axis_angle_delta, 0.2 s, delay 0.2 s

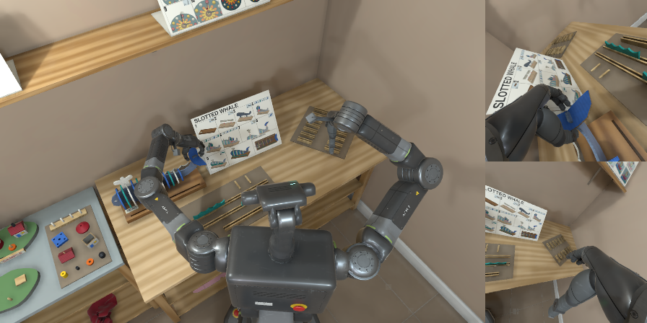R 409 -157 516, 0 0 -100, 100 0 0, 96, tips 15 -12 123, 21 106 124, 4 106 125, -13 107 122, -28 104 102. L 589 396 160, 1 0 -100, -53 85 0, 48, tips 16 -13 124, 23 -77 125, 7 -75 126, -10 -43 56, -22 -42 51. Base. Camera -366 35 1360, 61 9 -79, 8 -100 -4

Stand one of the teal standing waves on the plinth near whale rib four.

right position: 0.0 0.0 0.0; rotation: 1.00 0.06 0.06 0.1; thumb: 0.0 0.0 0.0
left position: 0.0 0.0 3.3; gripper: 5.7; thumb: 0.0 0.2 0.0; index: 0.0 -0.5 0.0; middle: 0.0 -0.7 0.0; ring: 0.0 0.2 0.7; little: 0.1 0.2 0.6
